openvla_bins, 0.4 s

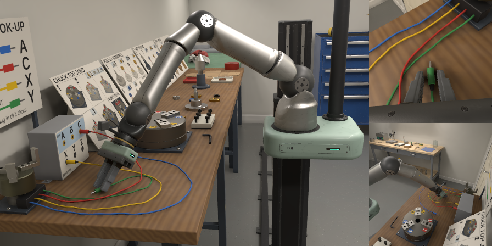R -229 172 1077, -42 87 -24, -73 -17 67, 22. Camera 484, -5 -95 -29

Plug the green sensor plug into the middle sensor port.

128 128 128 128 128 128 1
